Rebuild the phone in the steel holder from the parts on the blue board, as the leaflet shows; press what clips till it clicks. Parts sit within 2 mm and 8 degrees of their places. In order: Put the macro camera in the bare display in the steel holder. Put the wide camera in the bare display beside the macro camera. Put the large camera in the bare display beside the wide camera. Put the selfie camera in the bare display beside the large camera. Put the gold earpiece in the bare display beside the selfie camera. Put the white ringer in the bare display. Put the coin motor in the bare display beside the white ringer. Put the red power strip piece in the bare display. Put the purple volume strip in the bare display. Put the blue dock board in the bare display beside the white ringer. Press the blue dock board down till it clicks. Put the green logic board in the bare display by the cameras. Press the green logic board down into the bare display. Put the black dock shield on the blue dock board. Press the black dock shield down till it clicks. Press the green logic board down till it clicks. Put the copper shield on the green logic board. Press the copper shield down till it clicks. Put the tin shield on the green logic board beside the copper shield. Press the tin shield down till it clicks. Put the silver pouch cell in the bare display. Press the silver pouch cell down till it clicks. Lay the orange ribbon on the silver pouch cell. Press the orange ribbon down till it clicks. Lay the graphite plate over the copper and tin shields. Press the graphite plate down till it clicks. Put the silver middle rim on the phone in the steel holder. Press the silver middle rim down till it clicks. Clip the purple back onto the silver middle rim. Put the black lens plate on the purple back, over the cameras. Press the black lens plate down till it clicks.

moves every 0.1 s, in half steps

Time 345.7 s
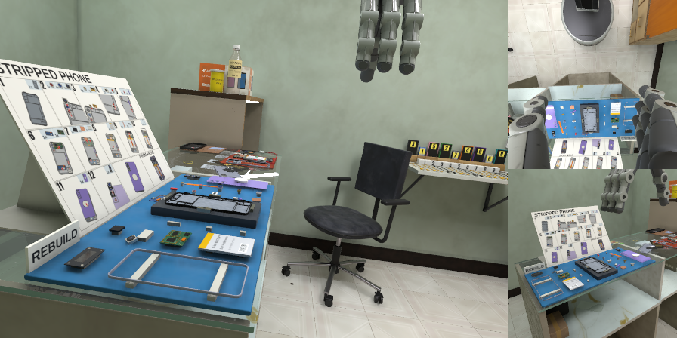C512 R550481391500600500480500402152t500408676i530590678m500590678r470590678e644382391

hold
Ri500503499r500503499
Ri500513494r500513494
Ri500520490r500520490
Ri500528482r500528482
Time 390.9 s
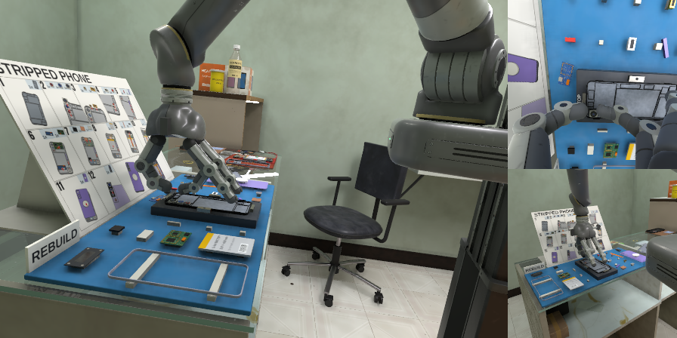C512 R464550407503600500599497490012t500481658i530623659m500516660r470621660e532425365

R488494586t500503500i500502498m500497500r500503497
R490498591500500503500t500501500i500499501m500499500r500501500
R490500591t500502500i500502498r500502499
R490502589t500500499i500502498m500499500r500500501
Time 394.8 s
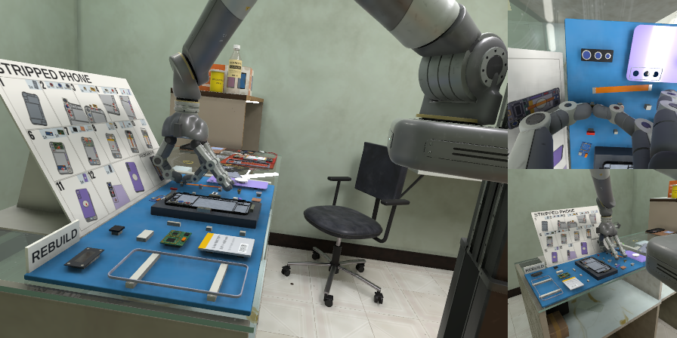C512 R459556447499600500599501489000t500487658i530618663m500510660r470623658e516431389

hold
Rr500499500
R501494494
R501488486r500501499
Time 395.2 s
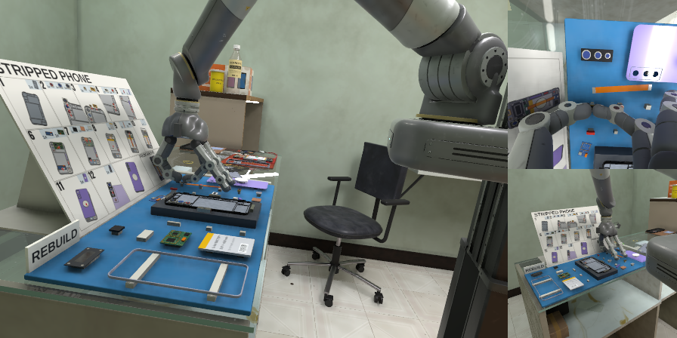C512 R459556447499600500599501489000t500487658i530621661m500510660r470621660e517431388

R505480462r500500501
R508476438500500497500
R509478414
R509482401500498497500r500500499
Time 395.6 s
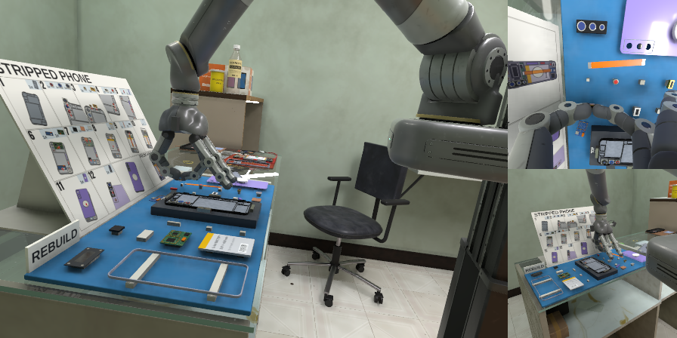C512 R460551434500600500599500489000t500487658i530621660m500510660r470620661e522427380

R511488400499498496500
R510496403499500496500
R509500414
R508500428
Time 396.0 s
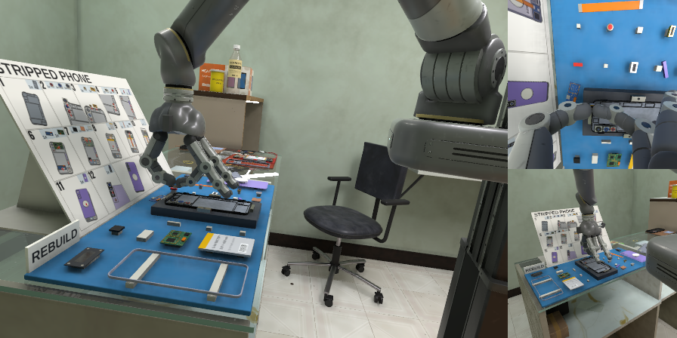C512 R463549413502600500599498489000t500487658i530621660m500510660r470617664e530425368

R506500451
R504500468499500498500
R500500482
R501500492
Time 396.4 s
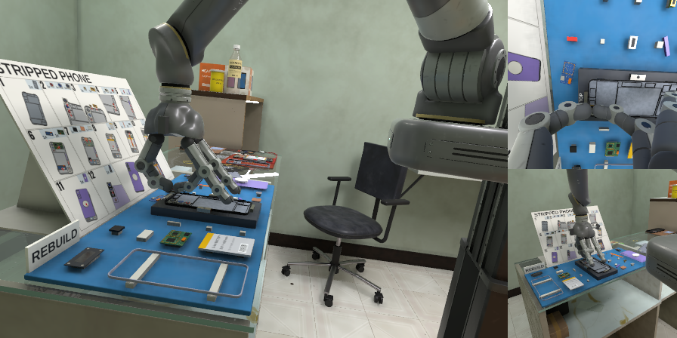C512 R464549405503600500599497489000t500487658i530621660m500510660r470617664e532425364

R500500497
hold
hold
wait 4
R501504502
